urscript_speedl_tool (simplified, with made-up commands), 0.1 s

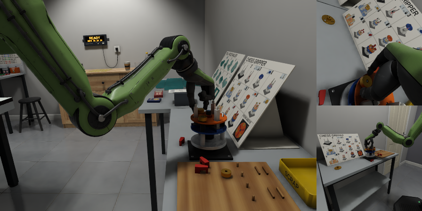R 127 215 706, 4 100 -5, 80 0 60, 19, tips 15 23 125, 15 71 126, 7 43 74, -10 41 66. Base. Camera 352, -1 27 96, 100 5 0

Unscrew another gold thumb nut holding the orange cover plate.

speedl(in_tool([0.000, 0.000, 0.000, 0.00, 0.00, 0.00]), a=5)
rq_move(205)
set_thumb([0.000, 0.000, 0.000])
set_index([0.000, 0.000, 0.000])
set_middle([0.000, 0.000, 0.000])
set_ring([0.000, 0.000, 0.000])
set_base([0.000, 0.000, 0.00])
